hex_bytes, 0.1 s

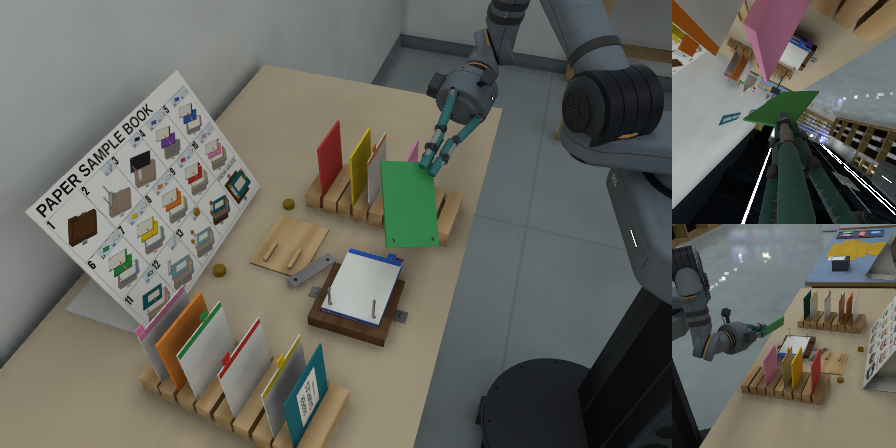R 158 631 756, -49 33 -81, 44 89 10, 10. Base. Camera 832, 0 72 70, 100 0 0

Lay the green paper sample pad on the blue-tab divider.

7FA80288F8B3846900FFF800800800
